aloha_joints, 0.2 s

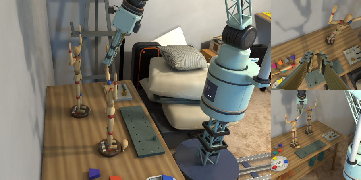R joints -17 26 108 -28 32 70, 808 142 455, 34 -16 -93, -51 -86 -4, 14. Torso joints 229. Camera 1000 1130 889, -27 -82 -50, -96 28 7
[-0.288, 0.449, 1.892, -0.488, 0.561, 1.216, 0.08, 0.229]

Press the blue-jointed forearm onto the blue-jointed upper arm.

[-0.288, 0.458, 1.900, -0.502, 0.547, 1.232, 0.00, 0.229]
